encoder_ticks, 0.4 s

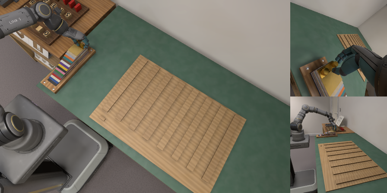R joints -61 42 -55 87 -4 61 85, 528 82 946, 0 1 -100, 38 -92 -1, 22, tips 8 21 104, 17 57 105, 4 56 105. Torso joints 511. Base. Camera 246 -458 1702, 30 17 -94, 58 -82 4
1351,2522,1420,3040,2005,2741,3014,22,8,21,104,17,57,105,4,56,105,511,0,0,2048

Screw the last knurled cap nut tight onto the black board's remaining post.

1329,2483,1421,3094,1973,2667,2956,22,12,22,104,18,57,105,4,56,105,510,0,0,2048
